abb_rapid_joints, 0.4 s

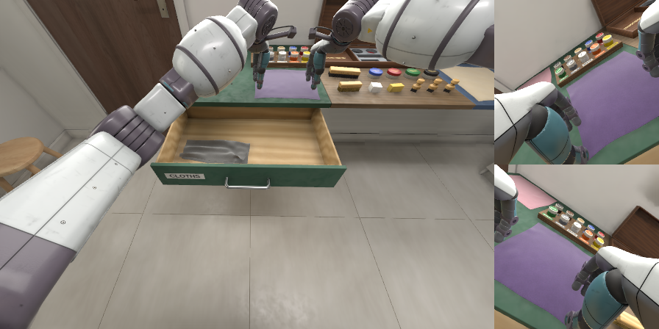R joints 132 43 -99 82 -110 58 -133, 951 -242 867, -2 1 -100, 100 -1 -2, 40, tips 21 28 153, 30 88 155, 6 88 155. L joints 104 11 -51 74 32 -89 43, 953 -36 867, -3 0 -100, -100 0 3, 40, tips 22 -28 153, 30 -88 154, 6 -88 155. Torso joints 283. Base. Camera 252 1 1224, 62 1 -79, 2 -100 0
T_ROB_R: MoveAbsJ [131.9,42.7,-99.1,81.9,-110.4,58.5,-132.7], vmax, fine, tool0;
T_ROB_R: g_MoveTo 39.9;
T_ROB_R: Set_thumb [21.1,27.6,153.4];
T_ROB_R: Set_index [30.1,87.9,154.5];
T_ROB_R: Set_middle [6.0,87.9,154.6];
T_ROB_L: MoveAbsJ [104.1,10.8,-51.3,73.6,31.6,-88.6,43.0], vmax, fine, tool0;
T_ROB_L: g_MoveTo 39.9;
T_ROB_L: Set_thumb [21.6,-27.8,153.4];
T_ROB_L: Set_index [29.8,-88.0,154.4];
T_ROB_L: Set_middle [6.0,-88.1,154.6];
Set_torso [282.5];
Set_base [0.0,0.0,0.0];

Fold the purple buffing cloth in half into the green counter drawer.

T_ROB_R: MoveAbsJ [130.1,42.2,-99.1,78.3,-110.6,55.8,-135.1], vmax, fine, tool0;
T_ROB_R: g_MoveTo 40.3;
T_ROB_R: Set_thumb [21.2,27.2,153.4];
T_ROB_R: Set_index [30.0,88.1,154.6];
T_ROB_R: Set_middle [6.0,88.1,154.7];
T_ROB_L: MoveAbsJ [104.5,8.8,-53.1,69.0,30.9,-84.5,43.4], vmax, fine, tool0;
T_ROB_L: g_MoveTo 40.1;
T_ROB_L: Set_thumb [21.7,-27.5,153.5];
T_ROB_L: Set_middle [6.0,-88.4,154.2];
Set_torso [281.3];
Set_base [0.1,0.0,0.0];
